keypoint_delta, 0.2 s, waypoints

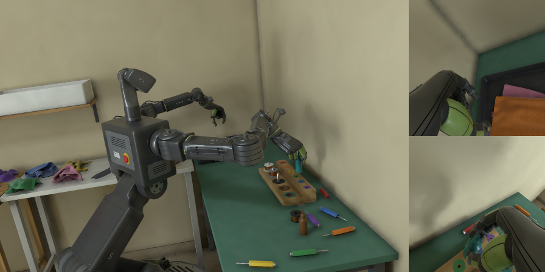R 316 534 1296, 28 94 21, 62 -1 -78, 20, tips 15 29 124, 24 64 125, 6 64 125, -10 43 55, -22 42 51. L 26 515 1955, 5 100 -1, -84 4 -54, 25, tips 15 -19 124, 15 -75 125, 6 -43 74, -10 -40 66, -21 -39 60. Base. Camera 663, -4 29 96, 99 12 0

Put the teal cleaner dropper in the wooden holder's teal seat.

R463513439499499494485500521t501509498i499496499m500496498r500500500l500500501 L500500501503500502496501497t500500499i500499500m500500500r500500500l500500500 B500500500
